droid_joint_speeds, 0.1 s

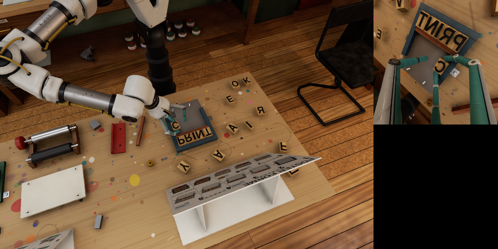R joints 59 79 -83 116 -93 50 -34, 403 -226 32, 16 38 -91, -37 -83 -42, 48, tips 0 -31 199, 26 15 199, -26 15 199. Torso joints 430. Base. Camera 821 -553 839, -41 36 -84, 70 72 -3

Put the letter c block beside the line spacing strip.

[0.01, -0.01, 0.01, 0.02, -0.02, 0.02, 0.04, 0.69, 0.000, 0.000, 0.000, 0.011, 0.007, 0.004, -0.009, 0.006, 0.004, 0.000, 0.000, 0.000, 0.00]
